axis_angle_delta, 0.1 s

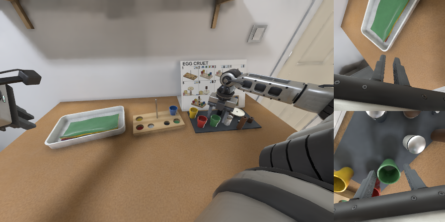R 314 -505 60, 0 0 -100, -92 -38 0, 61. L 521 135 221, 50 0 -87, -87 0 -50, 18. Base. Head -35 38. Camera 110 -50 434, 64 -46 -61, -58 -81 0

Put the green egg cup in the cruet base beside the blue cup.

right position: 0.0 0.0 -0.6; rotation: -0.50 -0.85 0.14 0.1
left position: 0.0 0.0 0.0
base: 0.0 0.0 0.0
